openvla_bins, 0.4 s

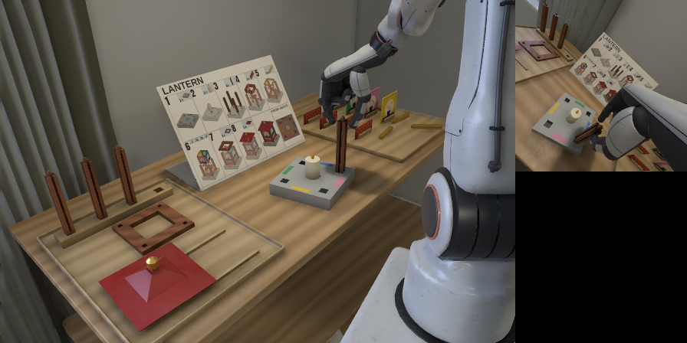R 213 -131 1032, 6 87 50, -83 -23 51, 19, tips 22 38 176, 22 95 178, 9 62 102, -14 58 91, -31 56 83. Base. Camera 585, -6 -87 -49

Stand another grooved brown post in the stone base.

114 100 110 127 130 129 37 128 128 128 128 128 128 128 128 131 128 127 129 129 127 128 128 128 128
